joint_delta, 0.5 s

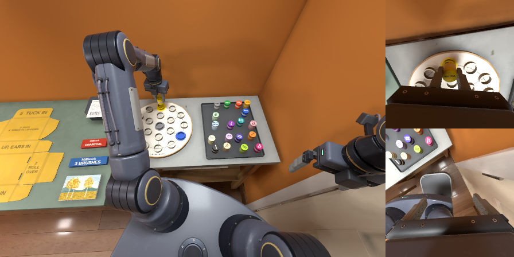R joints -19 -16 -2 120 -20 83 21, 261 -228 314, 0 0 -100, 0 -100 0, 110. L joints 13 43 -16 79 -9 51 -8, 514 411 77, 0 -1 -100, 20 -98 0, 31. Torso joints 530. Base. Head 22 58. Camera 36 27 729, 49 20 -85, 38 -93 0

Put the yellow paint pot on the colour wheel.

L506513500502500482499490 B500500500 E500500
